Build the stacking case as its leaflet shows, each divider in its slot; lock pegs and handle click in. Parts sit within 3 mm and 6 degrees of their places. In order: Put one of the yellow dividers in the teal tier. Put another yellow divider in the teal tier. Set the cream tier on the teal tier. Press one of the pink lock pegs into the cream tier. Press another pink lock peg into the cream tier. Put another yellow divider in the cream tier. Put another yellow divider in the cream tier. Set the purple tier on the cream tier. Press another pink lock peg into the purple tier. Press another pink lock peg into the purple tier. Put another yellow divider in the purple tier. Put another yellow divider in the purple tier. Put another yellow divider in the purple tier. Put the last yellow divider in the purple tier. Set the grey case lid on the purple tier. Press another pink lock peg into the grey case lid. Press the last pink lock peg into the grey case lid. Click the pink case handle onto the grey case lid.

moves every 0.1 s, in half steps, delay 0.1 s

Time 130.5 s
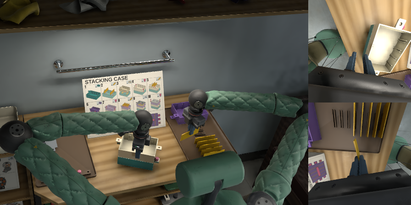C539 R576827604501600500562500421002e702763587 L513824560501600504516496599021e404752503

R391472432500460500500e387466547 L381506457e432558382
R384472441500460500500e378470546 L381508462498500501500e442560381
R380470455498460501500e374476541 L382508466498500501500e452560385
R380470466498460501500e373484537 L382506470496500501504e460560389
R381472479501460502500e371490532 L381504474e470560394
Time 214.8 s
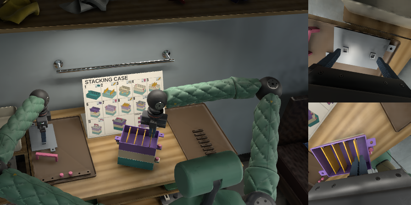C539 R530815583500600500599500485002e654748601 L398848607500600500467500595109e386778481

hold
hold
hold
R501508497
R501520497e488514509 L502498499
R502528499e491518510 L501510497
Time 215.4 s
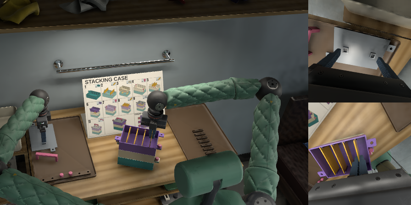C539 R530817583500600500599500485002e654749602 L398848607500600500467500595109e386778481

R502530499e489520511 L502520495
R502524499e491518510 L503522497
R502512499 L502514499
L501506497
hold
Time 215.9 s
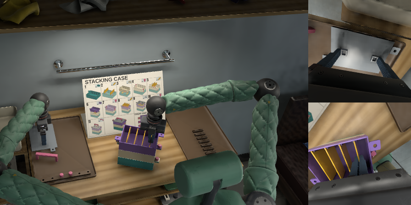C539 R530824583500600500599500485002e653752603 L398853607500600500467500595109e386780481

hold
R504498499500498500514 L502496499500500500460
L502496499500500500460
L504496499501500502460
L504496499501500502490
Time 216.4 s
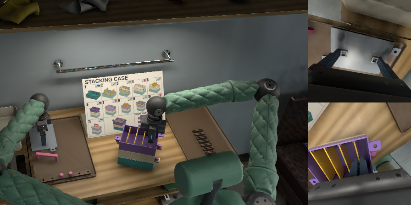C539 R530824583500600500599500486014e653752603 L398854606500600500467500595106e386780481

L502496499500500500490
L502496499500500500490
hold
hold
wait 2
R501482497 L502480499
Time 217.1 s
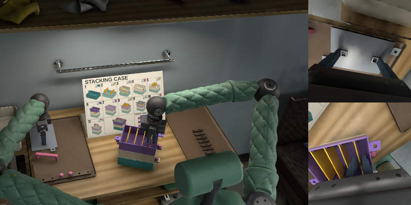C539 R530824583500600500599500486016e653752603 L398854606500600500468500595106e386780481

R506462500501500502503 L504460499
R524438508 L507426497500498500500e507476508
R548428518500500500510 L515398494500496500500e510464509
R580448532e576500482 L532380494500492500500e512464508
R608476542500500500507e603522478 L550384492500486500500e511464513
